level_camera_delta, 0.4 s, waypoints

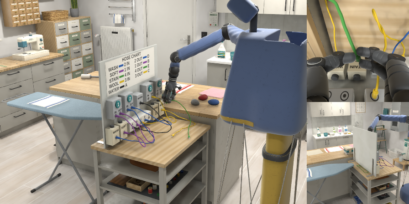R 96 934 2782, -16 98 12, -58 0 -82, 3, tips 0 -16 160, 15 5 162, -15 13 161. Base. Camera 1134, -1 32 95, 100 2 0

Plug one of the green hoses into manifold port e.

R507567510503499505497t500511494i500490494m500491495 B500500500
